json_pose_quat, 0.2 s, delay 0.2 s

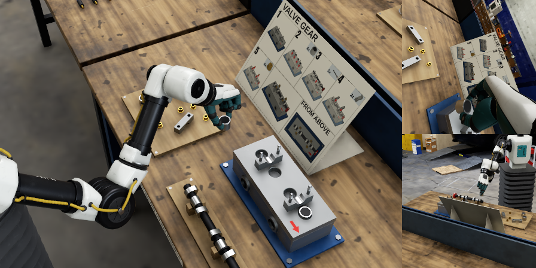R 551 -446 178, 0 -32 -95, 100 -1 0, 15, tips 15 25 124, 15 65 125, 7 45 63, -10 43 56, -22 42 51. Base. Camera -272 -834 1197, 56 31 -76, 49 -87 0
{"arm": {"position": [0.551, -0.446, 0.178], "rotation": [0.116, 0.700, 0.695, -0.115], "gripper": 0.015, "thumb": [0.015, 0.025, 0.124], "index": [0.015, 0.065, 0.125], "middle": [0.007, 0.045, 0.063], "ring": [-0.010, 0.043, 0.056], "little": [-0.022, 0.042, 0.051]}, "base": [0.000, 0.000, 0.000]}

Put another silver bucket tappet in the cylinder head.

{"arm": {"position": [0.522, -0.552, 0.183], "rotation": [0.097, 0.794, 0.585, -0.134], "gripper": 0.000, "thumb": [0.016, 0.040, 0.120], "index": [0.017, 0.051, 0.121], "little": [-0.021, 0.041, 0.052]}, "base": [0.000, 0.000, 0.001]}
